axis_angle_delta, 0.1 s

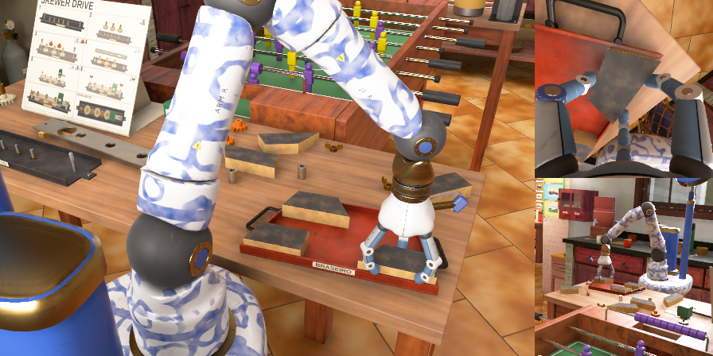R 309 -288 36, 2 -1 -100, -100 -1 -2, 73, tips 0 -50 147, 36 20 146, -36 21 146. Base. Camera -375 -302 627, 79 29 -54, 34 -94 -1

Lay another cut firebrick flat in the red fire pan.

position: 0.0 0.0 -0.1; rotation: -0.33 -0.89 0.32 0.1; gripper: 5.8; thumb: 0.0 0.9 -0.1; index: -0.2 -0.5 -0.1; middle: 0.4 -0.6 -0.1
